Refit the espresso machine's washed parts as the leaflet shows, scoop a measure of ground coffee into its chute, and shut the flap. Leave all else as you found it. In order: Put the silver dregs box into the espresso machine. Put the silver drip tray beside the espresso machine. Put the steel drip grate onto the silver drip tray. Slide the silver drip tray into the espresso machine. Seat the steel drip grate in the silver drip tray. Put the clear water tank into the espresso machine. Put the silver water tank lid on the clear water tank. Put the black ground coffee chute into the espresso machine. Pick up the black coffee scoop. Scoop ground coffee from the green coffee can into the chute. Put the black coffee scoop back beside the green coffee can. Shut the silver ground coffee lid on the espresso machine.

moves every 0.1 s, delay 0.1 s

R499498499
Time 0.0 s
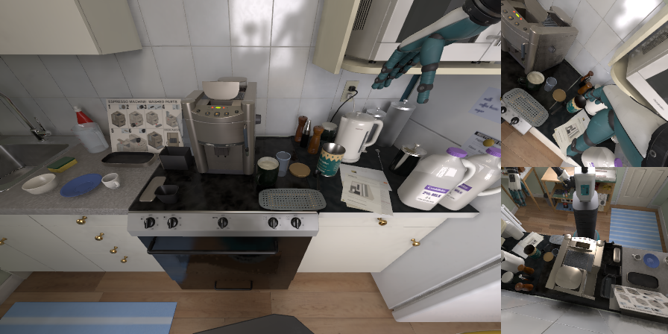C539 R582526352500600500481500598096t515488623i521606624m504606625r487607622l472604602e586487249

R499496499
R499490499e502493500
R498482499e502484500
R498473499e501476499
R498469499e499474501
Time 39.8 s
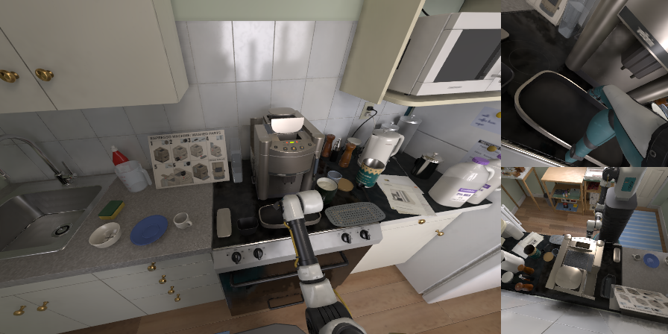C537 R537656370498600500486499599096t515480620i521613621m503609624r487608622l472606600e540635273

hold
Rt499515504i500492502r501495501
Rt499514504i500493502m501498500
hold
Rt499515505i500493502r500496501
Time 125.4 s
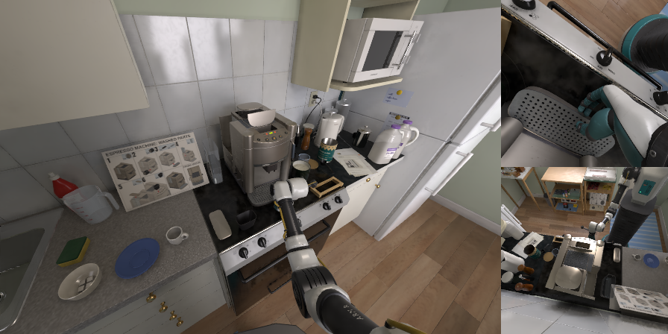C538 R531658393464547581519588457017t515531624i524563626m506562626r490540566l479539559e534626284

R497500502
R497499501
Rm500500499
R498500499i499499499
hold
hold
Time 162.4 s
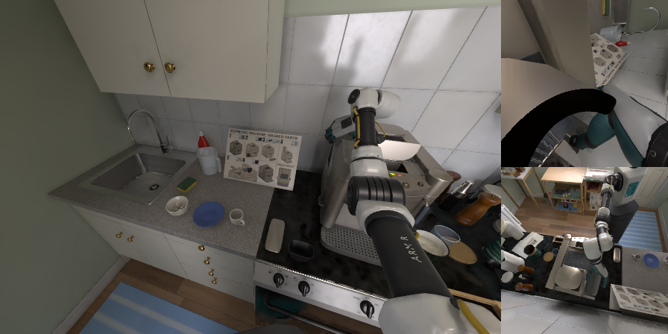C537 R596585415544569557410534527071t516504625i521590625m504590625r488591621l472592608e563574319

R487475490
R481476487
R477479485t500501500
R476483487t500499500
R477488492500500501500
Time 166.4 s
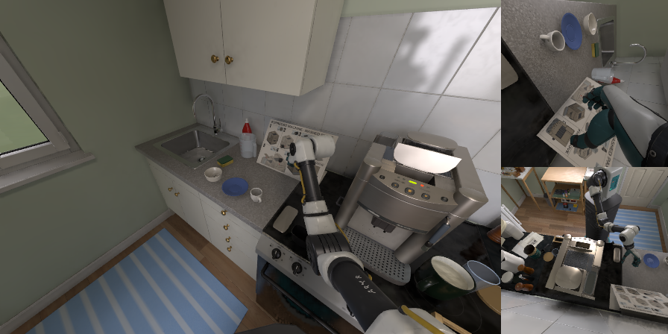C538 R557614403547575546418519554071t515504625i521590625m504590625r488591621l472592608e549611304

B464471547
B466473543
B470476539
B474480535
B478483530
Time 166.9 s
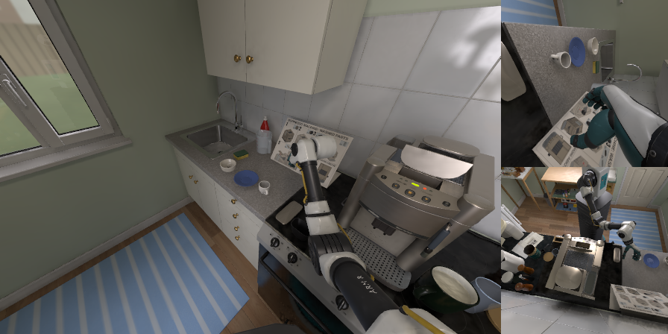C537 R557614404547575546418518554071t515504625i521590625m504590625r488591621l472592608e548611305

B482486524
B487490518
B492494511
hold
hold
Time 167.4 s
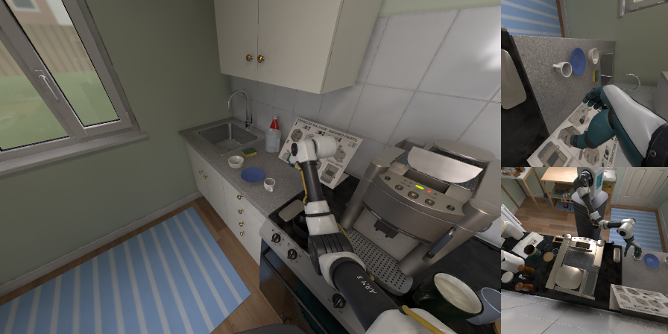C537 R557614404547575546418519554071t515504625i521590625m504590625r488591621l472592608e549611304

hold
Rt500499500i499501500m500499500
Rt500496500i498505501m500487497r500493500l500498501
Rt500490500i496510500m501466481r500469490l503481503
Rt500486499i495510499m501460463r502452466l506455490
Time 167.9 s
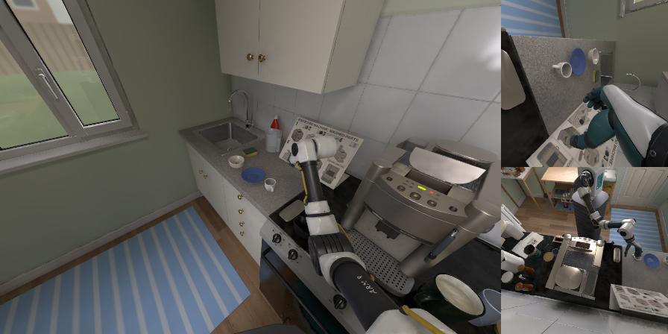C537 R557614403547576546418519554071t515502625i520594626m504581623r488586621l472590609e550611303

Rt500488498i496510498m502470459r502461450l507450464
Rm501488473l504471451
Rl500493465
Rm500499494l499503487
Rm500500495r500500498l500501497
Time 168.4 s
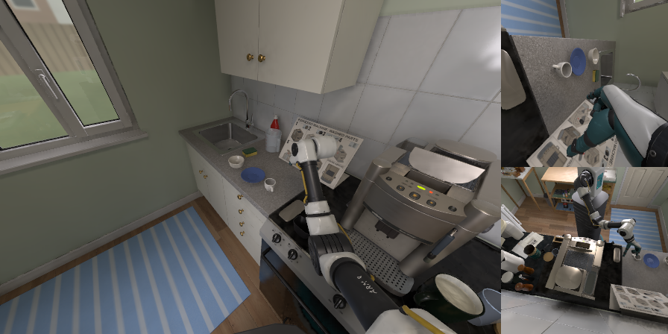C537 R557614404547576546418519554072t515488623i515606624m506544578r490539570l478538563e550611303

Rr501500498l501500498
Rm500500499l501500498
Rr500500498
hold
Rr500501499
Rr500501499
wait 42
R496506496500502501500t500505501i500495501
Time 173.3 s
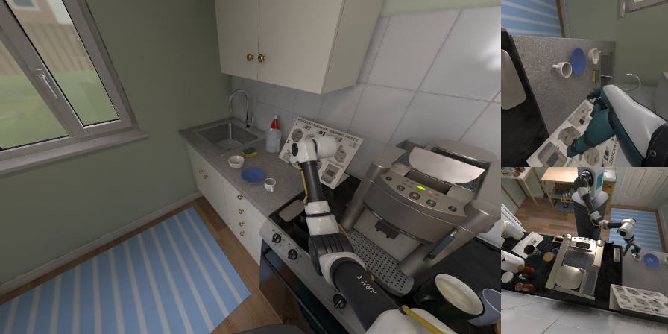C537 R557614404547576546418519554072t515488623i515606624m506543575r490540566l479539560e550611304

R492516493501504502500t500510502i500490502
R487526488501506504500i500490501
R485530485501508505500t500506500i500493500
R483536481501509506500t500504500i500497500
R482539478502510507500t500499500i500498500
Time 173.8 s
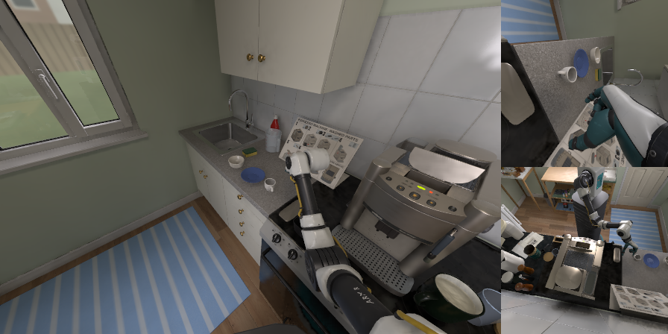C537 R552626399547578542422513561055t515498625i515594625m506543575r490540566l479539560e547618298

R482540475502511507500t500502500i500500501
R483537473503511507500t500502500
R485533473502510507500
R487528475502509507500i500499500
R490521480502507505500
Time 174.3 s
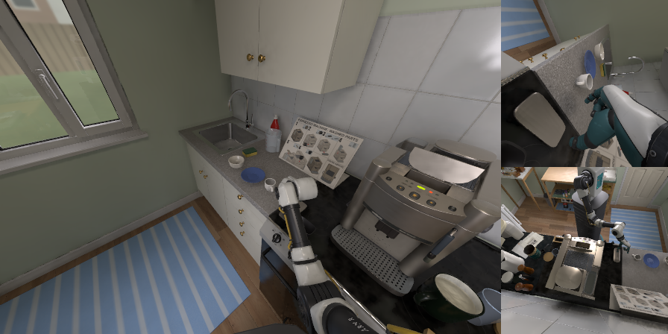C537 R544645387543582537433502574053t515500625i515594626m506543575r490540566l479539560e541630281

R492516484501505504500
R495508491501503502500
R498502496
hold
hold
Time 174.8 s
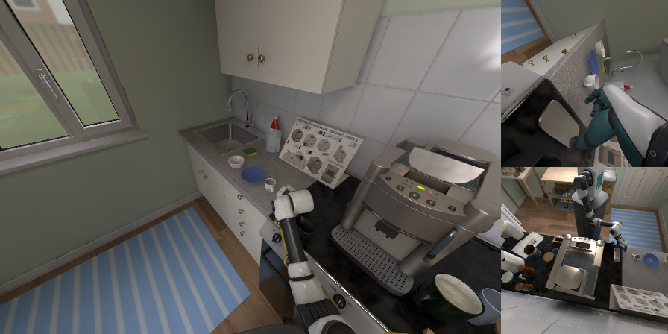C537 R542651382542584536438497579053t515501625i515593626m506543575r490540566l479539560e538634272

hold
hold
R500497498
R500496497
R500496497
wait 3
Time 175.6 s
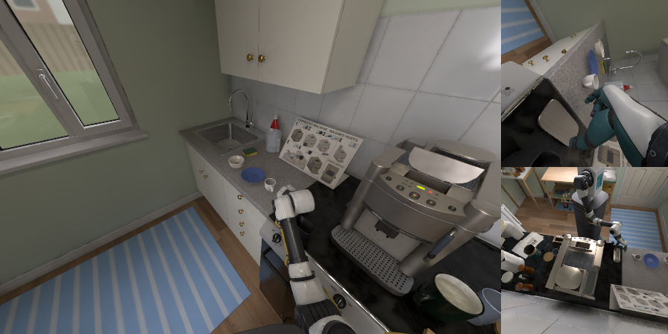C537 R542650381542584536438497579053t515501625i515593626m506543575r490540566l479539560e539634272

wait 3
R502506501
R506513503499499500500
R511520503
R513521502500499501500
R511521499500499501500
R509517498
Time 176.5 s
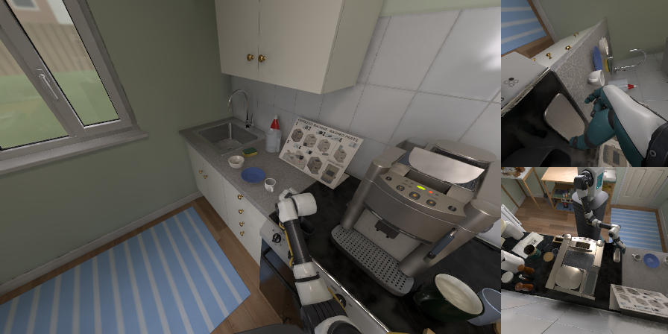C537 R546657383541584535437498578053t515501625i515593626m506543575r490540566l479539560e543635272

R505514499
R503511500
R501506500
hold
R500502499t503500500
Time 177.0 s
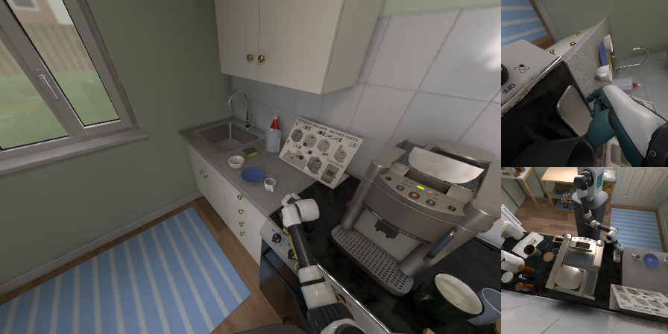C537 R549664383541584535437498578053t513500624i515593626m506543575r490540566l479539560e546635271

hold
Rt504500500
hold
R499503499t505500500
R499504499
Rt505501501
Rt506501501
Ri500501499
Rt507501501
Rt505506501i500496500
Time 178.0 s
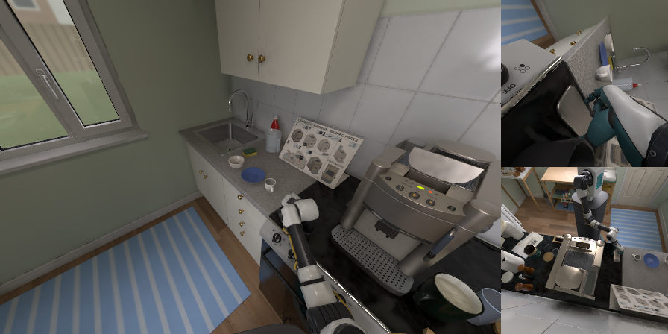C537 R549664383541584535437498578054t513500624i515593625m506543575r490540566l479539560e546635271

Rt503512500i500487500
Rt502511500i500487500
Rt502511500i500495500
Rt503505500i501499500
Ri501495500m500500499r500500499l500500499
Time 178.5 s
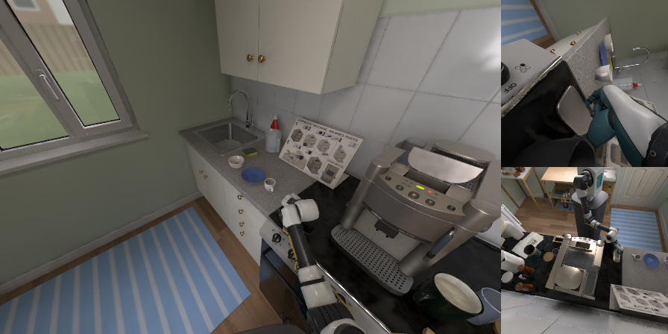C537 R549664383541584535437498578043t511506624i514584625m506543575r490540566l479539560e546635271

Rt504505500i501493500m500500497r500500497l500500497
Rt504506501i501492500
Rt504507501m500500497r500500497l500500497
Rm500500497r500500497
Rm500500497r500500497l501501498
hold
R499501499m500500497r500501498l500501498
R499496499
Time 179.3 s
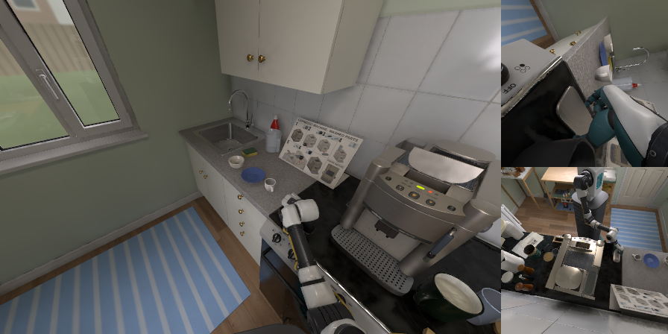C537 R549664383541584536437498578042t511505624i514582625m506544568r490540561l479540555e546635271

R499489499
R499480499
R500474501
R502473503500500499500t499507500m500501500r499501499
R507474509500499498500
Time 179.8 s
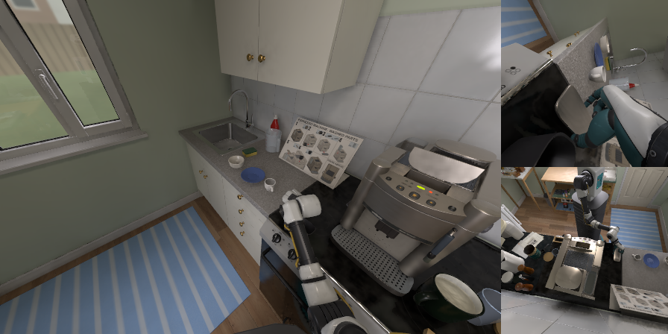C537 R549657383540584535437498578042t515506625i515582625m506544566r490541559l479540554e546635272

R513474517499498497500
R521473524498498496500
R527469529498499495500
R532466530498499496500
R534463529499499496500
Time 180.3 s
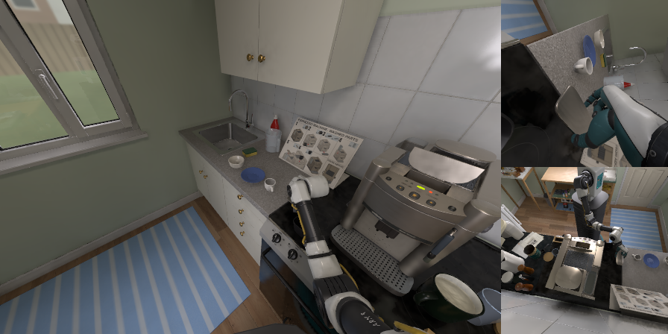C537 R559644394545582534435504576042t514506625i515582625m506544566r490542559l478541554e551628284

R535461525499499497500
R535459522499500497500
R535456519
R535455516500501498500t499506500i501494500
R534454513501501499500
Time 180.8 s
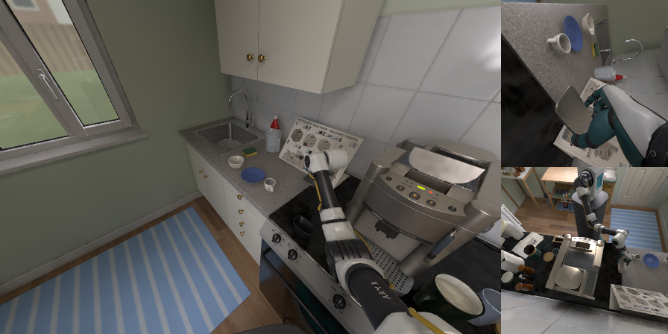C537 R577625406548581533435508576042t514506625i515582625m506544566r490542559l478541554e560613300

R534453511502501499500
R534452508503501499500
R535451505503501499500
R535451502503501500500
R535451499503501500500
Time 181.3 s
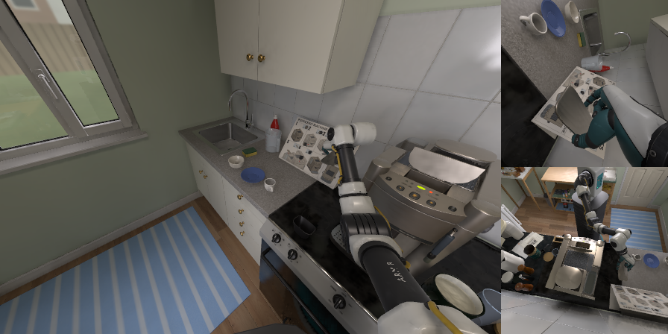C537 R595602411550579535436507577042t513506625i515582625m506544566r490542559l478541554e568597309

R536453496503502500500
R537455493
R538458490502502500500
R538461487502502501500
R537467484501502502500
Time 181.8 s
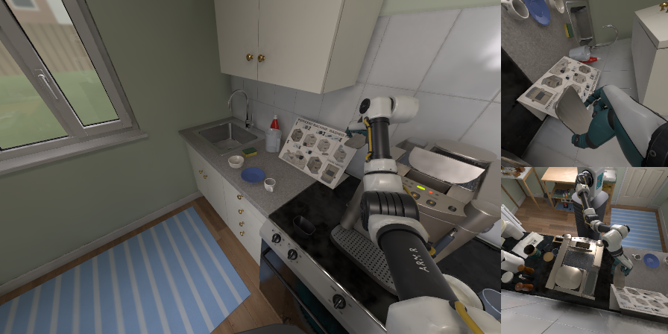C537 R614581409551578536439503579042t513506625i515582625m506544566r490542559l478541554e576581312

R537470482500501502500
R537474479500501502500
R537477477500501503500
R536481475499501504500
R535484474499501505500
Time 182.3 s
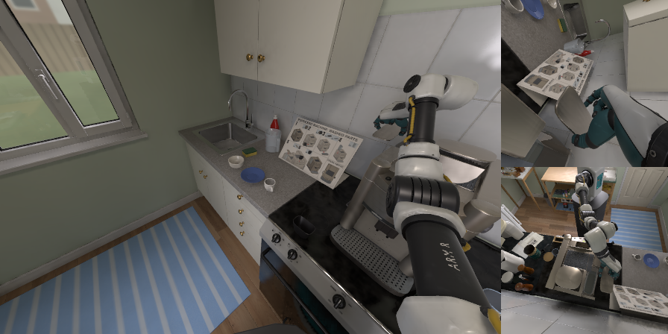C537 R633569401547581535440500580042t513506625i515582625m506544566r490542559l478541554e585568310

R530488475499501504500
R523492477499501504500
R514495484
R506497491
hold
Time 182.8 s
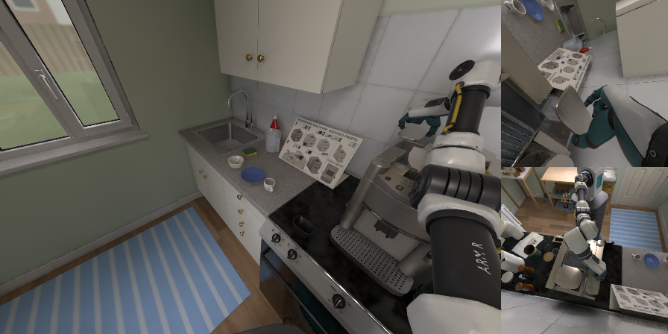C537 R645565392542584533441498581042t513506625i515582625m506544566r490542559l478541554e592558307

hold
hold
hold
hold
R498498496
hold
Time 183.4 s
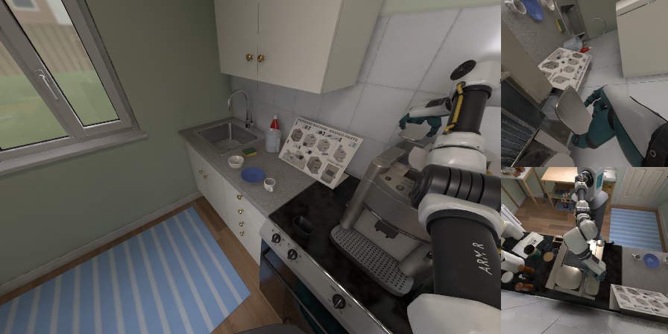C537 R646565391543584533441498581042t513506625i515582625m506544566r490542559l478541554e592558306

R498498496
hold
hold
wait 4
R500505497499500501500
R503513497
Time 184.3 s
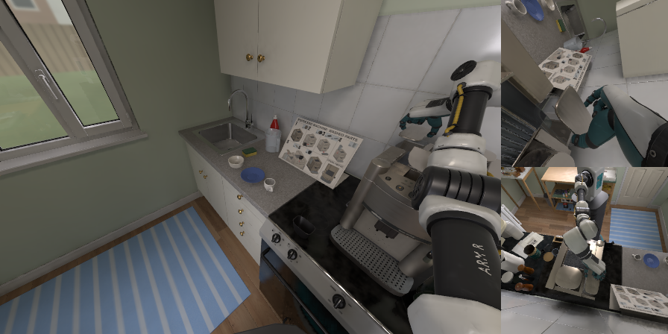C537 R646565391543584533441498581042t513506625i515582625m506544566r490542559l478541554e593559306

R505518497498500501500
R505518497498500500500
R502515498
R499512498
R498508497500500500500
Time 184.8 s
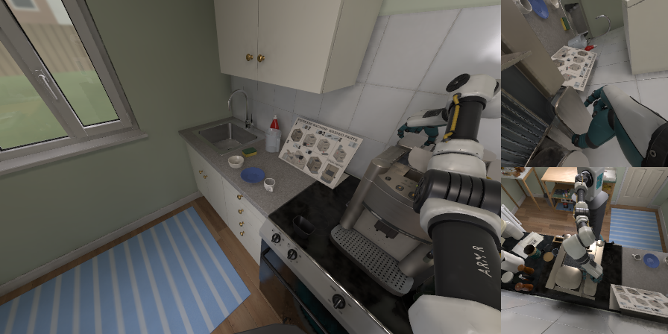C537 R648574391542586531441500581042t513506625i515582625m506544566r490542559l478541554e593560305

R498507497
R498503497
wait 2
Rt500505500i500496500
Rt500502500i500499500
Rt500499500i500501500
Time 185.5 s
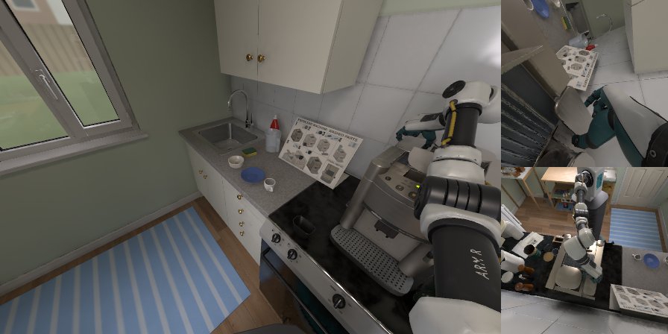C537 R648577391542586531441500581043t512505624i515582625m506544566r490542559l478541554e594564304

Rt500497500i500503500
R498499498t500497500i500503500
hold
Rt501500500i500505500m500499503r500500502l500500502
Rt502502500m500499505l500500503
Rm500500505
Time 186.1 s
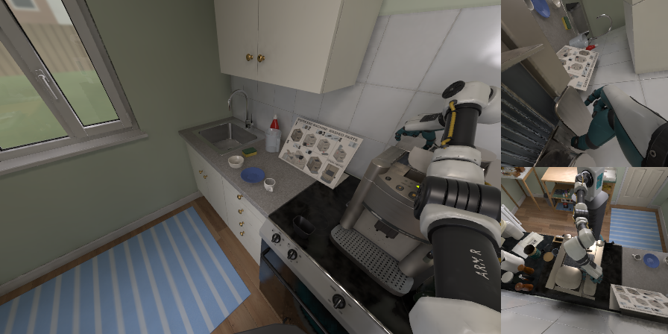C537 R648577391542586531441500581048t513503624i515588625m506544568r490541560l478541555e594564304

Rm500500504r500500502
Rl500500502
Rr500500502
R495493498t501488500i500512500m500500501r500500502
R491484499t501486500r500500502
R483477502t501488498i501511498l501499501
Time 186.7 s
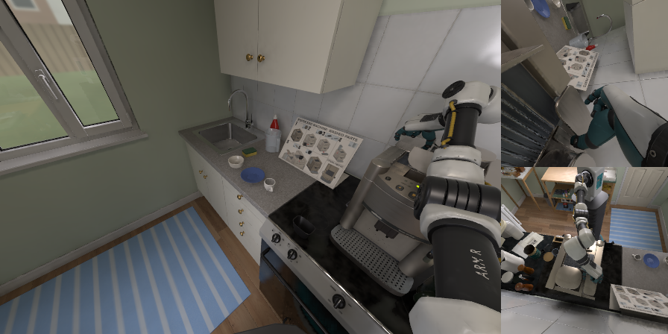C537 R648577391542586530441500581052t514501625i515593626m506543573r490541563l478540558e594564304

R474475506t500495499r500500501
R469478509r500499501
R469481510l500499501
R470488511500500498500r500499501
R468496513500499496500
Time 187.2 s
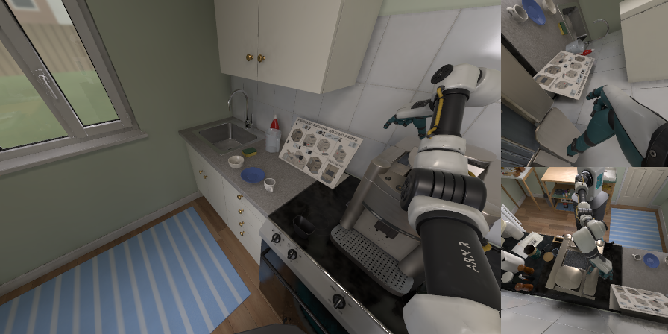C537 R637567395542586531441500581070t515489623i515604624m506544574r490541565l478539559e589561309

R463507515500498494500
R458515517500497493500
R453522516501497493500
R451527514501496494500
R452532509501496494500
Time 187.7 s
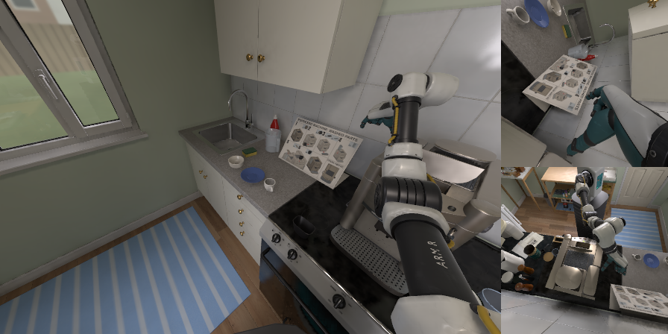C537 R619571403549581533439505579070t515489623i516604624m506544574r490540566l478539560e580572313

R455535504500497495500
R458539499499497496500
R460542494499498496500
R463544490499498497500
R464545485499498498500
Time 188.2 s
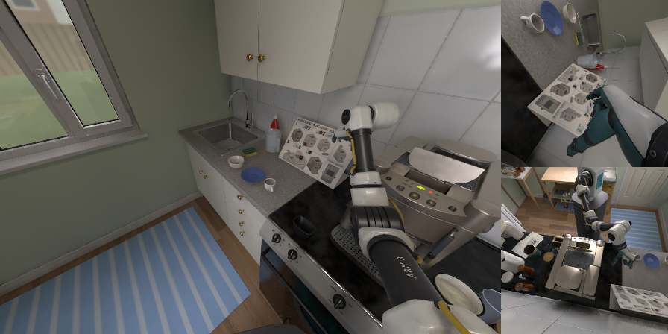C537 R597590405554577535435511575070t515489623i516604624m506544574r490540566l478539560e572593309

R466544481499498498500
R467544477
R467542475499499500500
R467540472
R467537468500499501500
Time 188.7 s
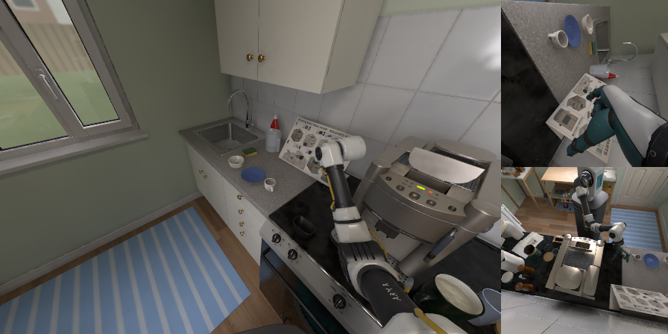C537 R581612396555576536434514574070t515489623i516604624m506544574r490540566l478539560e567613297

R467533465501499502500
R468531461501499504500
R469528459501499505500
R471525456502500505500
R473521455502501506500
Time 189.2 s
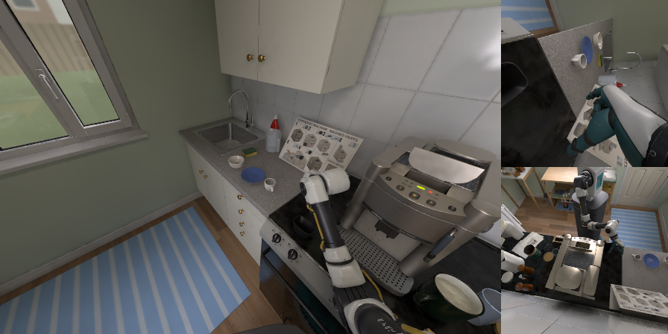C537 R565630379551577538432509573070t515489623i516604624m506544574r490540566l478539560e562629278

R477516455501501506500
R480512457501501506500
R484509461501502506500
R489506469501502505500
R492503479500502503500
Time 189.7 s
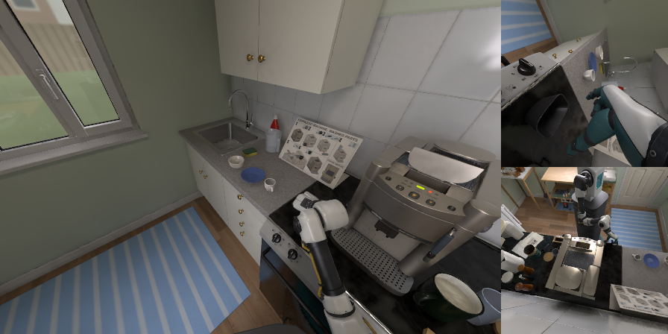C537 R554638358544581539433500574070t515489623i516604624m506544574r490540566l478539560e557638256

R496500491500501501500
hold
R499499501
hold
hold
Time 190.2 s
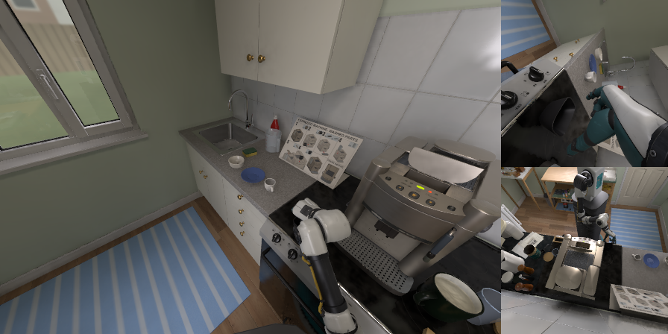C537 R553639352542582539434498575070t515489623i516604624m506544574r490540566l478539560e556639250

hold
R498499501
hold
R499499502
hold
R499499500
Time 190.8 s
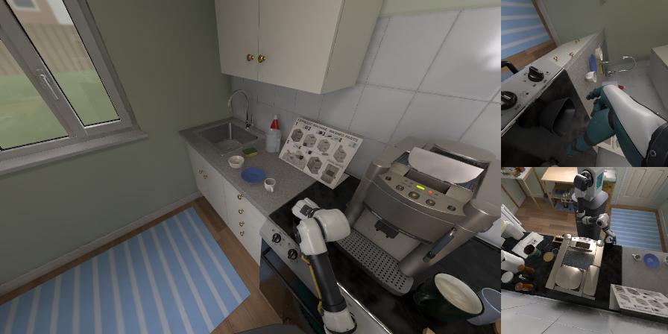C537 R553640353542582539434498575070t515489623i516604624m506544574r490540566l478539560e556639250

hold
hold
hold
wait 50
R498506499500502500500
R498515499500503500500
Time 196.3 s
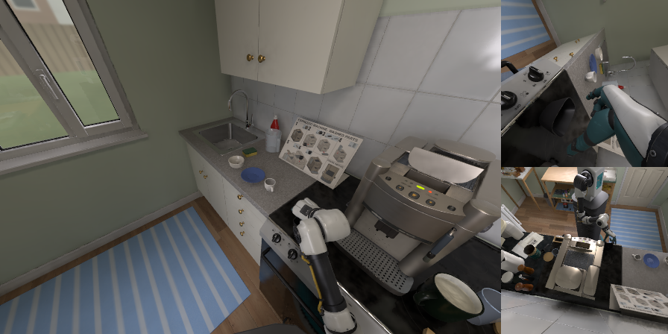C537 R552640353542582539434498575070t515489623i516604624m506544574r490540566l478539560e556639250

R498520498500503500500
R498519499
R499517499
R499513500
R499508500
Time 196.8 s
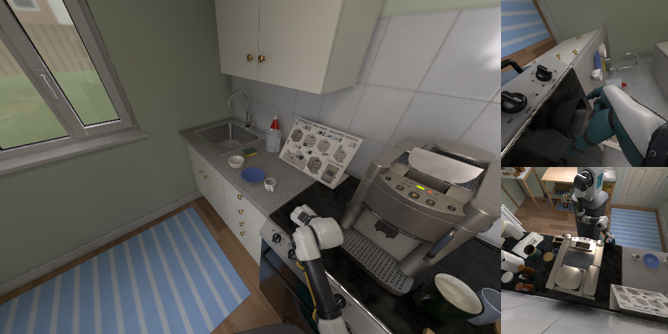C537 R552649352543582537437498577070t515489623i516604624m506544574r490540566l478539560e552640246

hold
hold
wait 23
Rt500510501i499490502
Rt500513501
Rt500506500i500492501
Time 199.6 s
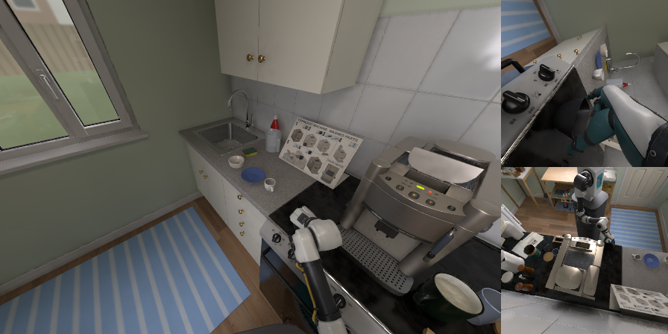C537 R552651353543582538437498577066t515492624i515602624m506544574r490540566l478539560e552640245

Rt500499500i500498500
Rt500504501i500493501m500500499r500500499l501501499
Rt500510502i500491502m500500497r500500497l501501497
hold
Rt500511501i501491501m500500497r500500497l501500497
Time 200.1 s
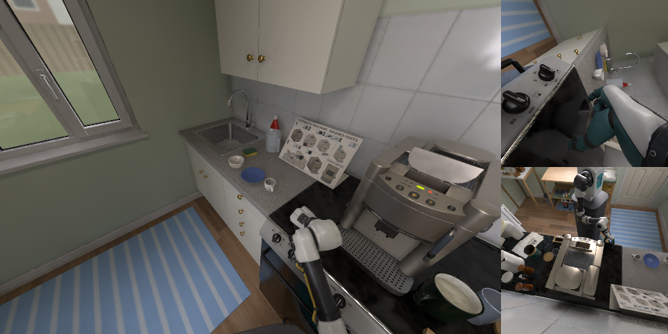C537 R552651353543582538437498577059t515496624i515596625m506544573r490540564l479539558e552640245

Rt500510501i501490501m500500497r500500497
Rm500500497l501500498
Ri500490501m500500497r500500497l500500498
hold
R499496500m500500497r500501497l500500498
R499491500
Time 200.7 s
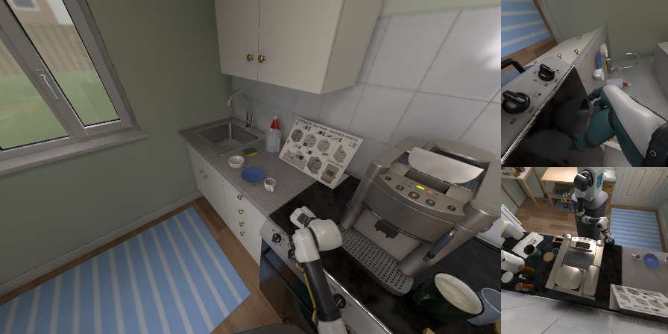C537 R552651352543582537437498577058t515497624i515596625m506544567r490540559l479540554e552640245

R499484500m500500497r500501498l500501498
R499480500
R498474500m500501498r500501499l500501499
R498467501499500499500
R495460504499500498500
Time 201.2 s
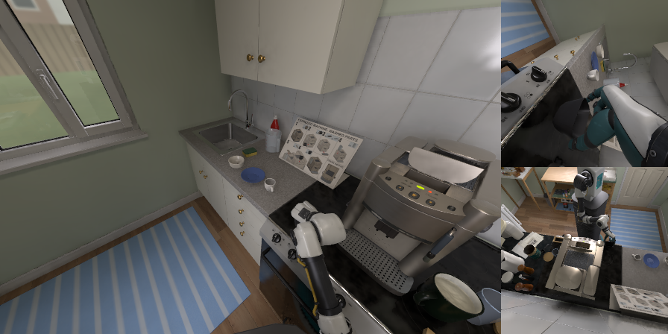C537 R552642353543582538437498577058t515497624i515596625m506544563r490541557l478541552e552640248

R491455508500501497500r499501499l500501499
R487451511500501497500
R484448512500500497500
R484447513
R484448513501500498500
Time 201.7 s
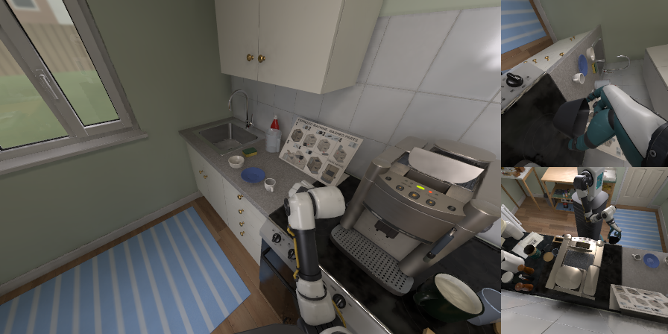C537 R547619357547580537437501577058t515497624i515596625m506545563r489542556l478542551e539636267

R484449515502500499500
R482449517503499499500
R481450520504499500500
R481451522504499500500
R480453524503498501500
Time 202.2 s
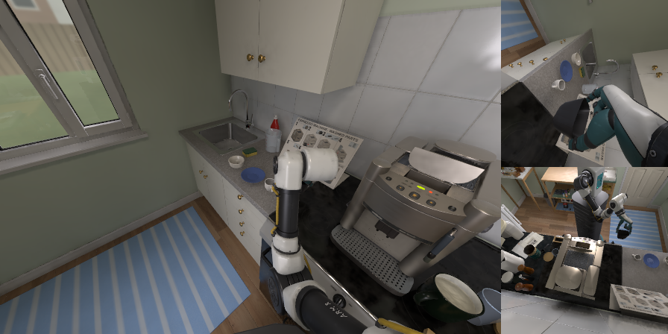C537 R539594366547578541436498577058t515497624i515596625m506545563r489542556l478542551e523623289

R479453524503498501500
R478453523503498502500
R477453521503498502500
R477453520503497502500
R477453519503497502500
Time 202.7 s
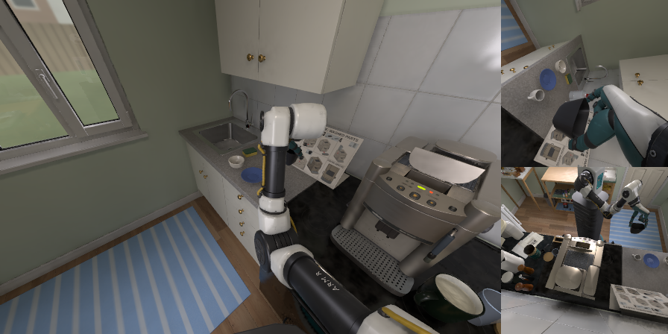C537 R529572378544577546434493574058t515497624i515596625m506545563r489542556l478542551e514604304

R479455516502497502500
R481459513502498501500
R484466509502498501500
R486473506
R491482503
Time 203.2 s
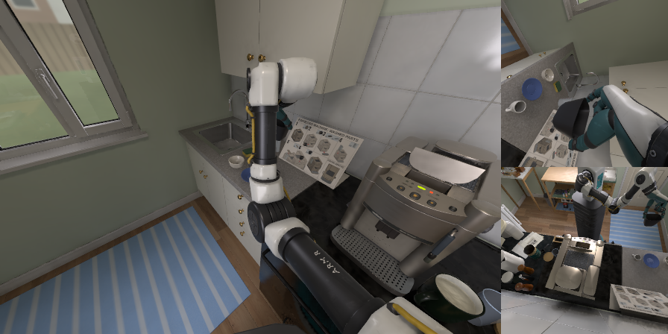C537 R520552386540577550431490572058t515497624i515596625m506545563r489542556l478542551e510586312

R495491501
hold
hold
R499498498
R499498498500499500500
B499499500
